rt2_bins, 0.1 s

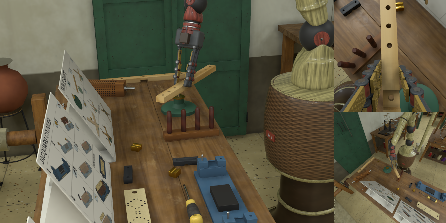R 525 -78 953, 29 26 -92, 66 -75 0, 31. Base. Camera 1078 1466 1536, -28 -88 -39, -95 32 -3

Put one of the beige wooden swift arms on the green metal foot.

0 120 114 122 128 128 123 225 128 128 128
